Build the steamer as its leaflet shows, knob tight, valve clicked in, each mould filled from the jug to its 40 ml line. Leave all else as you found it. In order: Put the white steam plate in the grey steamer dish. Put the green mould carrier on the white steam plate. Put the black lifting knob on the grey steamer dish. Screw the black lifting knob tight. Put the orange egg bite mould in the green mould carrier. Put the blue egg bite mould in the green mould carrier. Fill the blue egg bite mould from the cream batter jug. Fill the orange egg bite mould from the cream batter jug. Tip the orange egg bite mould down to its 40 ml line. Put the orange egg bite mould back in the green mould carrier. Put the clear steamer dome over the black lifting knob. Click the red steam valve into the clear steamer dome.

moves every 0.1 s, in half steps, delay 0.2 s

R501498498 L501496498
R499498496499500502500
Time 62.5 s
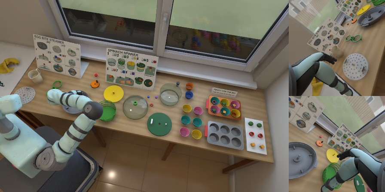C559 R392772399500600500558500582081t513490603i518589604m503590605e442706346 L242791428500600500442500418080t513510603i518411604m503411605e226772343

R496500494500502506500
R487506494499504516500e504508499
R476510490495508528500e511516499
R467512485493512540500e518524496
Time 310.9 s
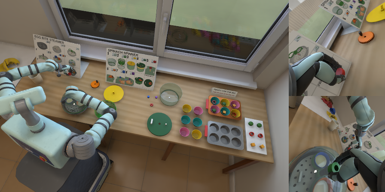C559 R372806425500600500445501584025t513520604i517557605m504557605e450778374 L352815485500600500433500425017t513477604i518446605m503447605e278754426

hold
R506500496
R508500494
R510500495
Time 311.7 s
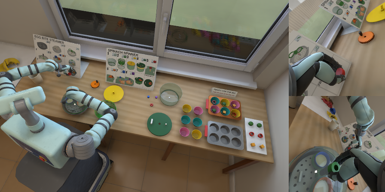C559 R373807424500600500445501583025t513520604i518558605m504558605e451779373 L352815485500600500433500425017t513477604i518446605m503447605e278754426

R501500498
hold
hold
hold
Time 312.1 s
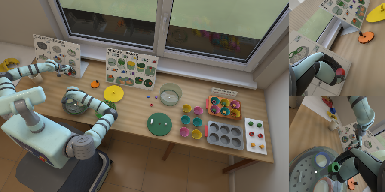C559 R373807424500600499445501584025t513520604i518558605m504558605e451779373 L353815485500600500433500425017t513477604i518446605m503447605e278754426

R501506498
R501512498
R503516497
R503518497
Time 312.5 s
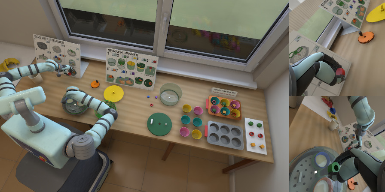C559 R373807424500600500445501584025t513519604i517557605m504557605e451779373 L352815485500600500433500425017t513477604i518446605m503447605e278754426

R503520497
R505520497
R505522497
R505524497
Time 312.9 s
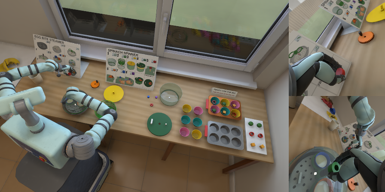C559 R373808425500600500445500584025t513519604i517557605m504557605e451779373 L352815485500600500433500425017t513477604i518446605m503447605e278754426

hold
hold
R503496499
R503494497t501512497i500491498m500496499
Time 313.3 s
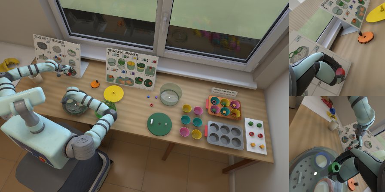C559 R373808425500600500445500584025t513519604i517557605m504557605e451779373 L352815485500600500433500425017t513477604i518446605m503447605e279754426

Rt500504499i500497499m500498499
Rt500499500i500501500m500501500
R502496494t500499500
Rt500498500i499501500m500502500
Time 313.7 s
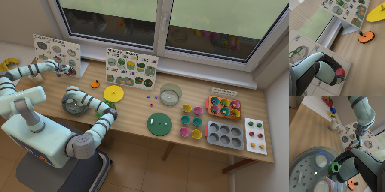C559 R373807425501600499445501584027t513519604i518558605m504558605e451779373 L352815485500600500433500425017t513477604i518446605m503447605e278754426

Rt500497500i499502500m500502500
Rt500494500i500506500m500506500
Rt500493500i500509499m500510499
Ri500507500m500507500
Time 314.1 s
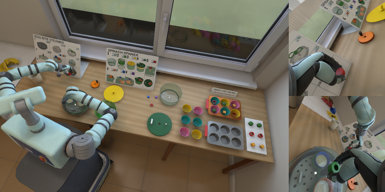C559 R373807424501600499445501584031t513517604i517561606m504560605e451779373 L352815485500600500433500425017t513477604i518446605m503447605e278754426

Ri500503500
hold
hold
hold
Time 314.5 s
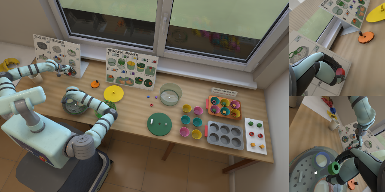C559 R373807424501600499445501584046t513510604i517569605m504569605e451779373 L352815485500600500433500425017t513477604i518446605m503447605e278754426

hold
hold
hold
R499498497
